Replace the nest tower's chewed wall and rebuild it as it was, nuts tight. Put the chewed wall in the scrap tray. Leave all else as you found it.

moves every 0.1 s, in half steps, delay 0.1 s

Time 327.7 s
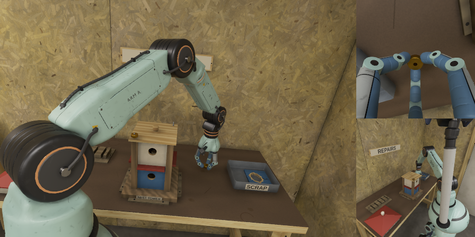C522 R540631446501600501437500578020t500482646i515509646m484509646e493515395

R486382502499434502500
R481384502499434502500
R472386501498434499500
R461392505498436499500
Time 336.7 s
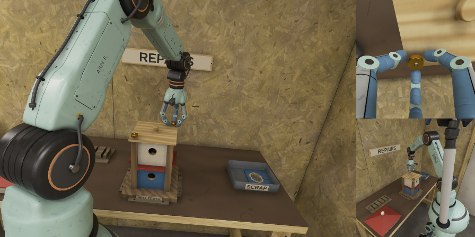C522 R500589451500600500411500546033t500476647i521512647m479512646e465485382

R500500500500396500500
R500500500500398500500
R500500500500406500500
R500500500501440498500
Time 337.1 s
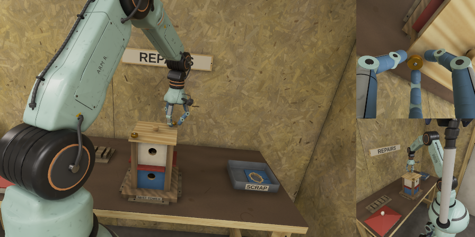C522 R500589451500600500405500470033t500476647i521512647m479512646e465485382

R500500500501480498500
R500500500
hold
R500500500500496500500t500505500i496497500m503498501
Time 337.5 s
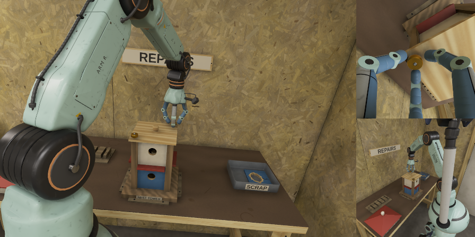C522 R500589451500600501411501454033t500476647i521512647m479512646e465485382

R500500500500474500500
R500500500500452500500t500505500i495497500m504498500
R499502502500454500500t500505500i495498500m505497500
R499502502500474500500t500500499i495498500m505497500
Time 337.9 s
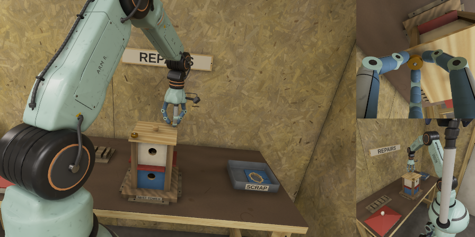C522 R500589451500600501425501434024t500480647i517509647m482511647e465485382

R499500502500528500500t500503499i497498499m503498499
R500500500500582500500t500508496i491494494m508495495
R500502500500604500500t500513495i484491491m514492492
R500500500500608500500t500514494i483491490m516490491
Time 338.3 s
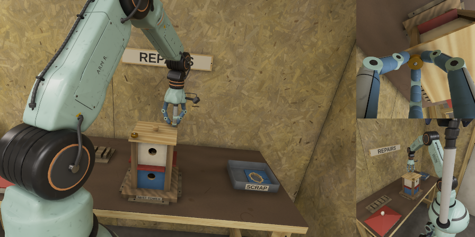C522 R500590451500600501408500462021t500481646i516508647m484510647e465485382

R500500500500610500500
R500500500500608500500m515490491
R500500500502608501500
R500500500502608501500
